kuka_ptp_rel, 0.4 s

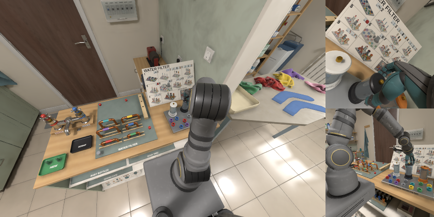R joints 13 14 -20 118 51 19 -62, 462 -199 978, 0 0 -100, 97 -24 0, 62, tips 13 2 104, 18 77 105, 3 76 105. Torso joints 579. Base. Head -19 51. Camera 11 134 1545, 60 -20 -78, -32 -95 0

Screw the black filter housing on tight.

PTP_REL {A1 13.75, A2 9.85, A3 6.51, A4 -14.63, A5 0.11, A6 29.77, A7 -35.35}
GRIP(60.4)
SET_thumb({thumb_x -0.2, thumb_y 0.9, thumb_z 0.0})
SET_index({index_x 0.1, index_y -1.2, index_z 0.0})
